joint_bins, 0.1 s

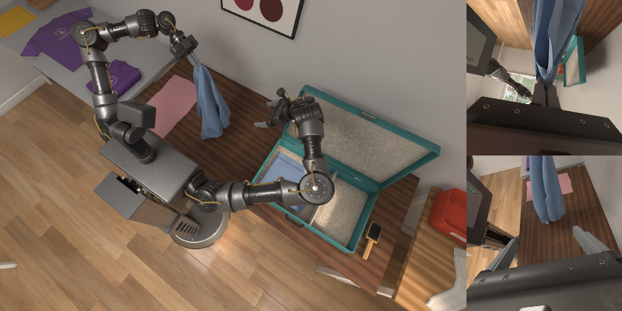R joints 132 55 -112 101 -49 57 70, 486 -243 478, -6 74 -67, 100 8 0, 110. L joints 136 39 -122 97 -10 59 -81, 498 109 549, -15 -80 -58, 98 -18 0, 4. Torso joints 777. Base. Camera -15 -450 1261, 31 24 -92, 56 -83 -3

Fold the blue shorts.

127 130 128 130 129 127 128 255 128 127 130 127 125 128 136 12 128 128 128 128
